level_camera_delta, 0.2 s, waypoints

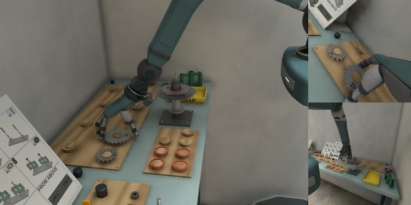R -144 514 834, 0 100 0, -100 0 -3, 96, tips 15 -11 124, 24 102 125, 7 104 125. Base. Camera 533, -2 44 90, 100 5 0

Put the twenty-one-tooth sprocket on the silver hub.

R500500500500500500500t500505501i500496500m500497500 B500500500
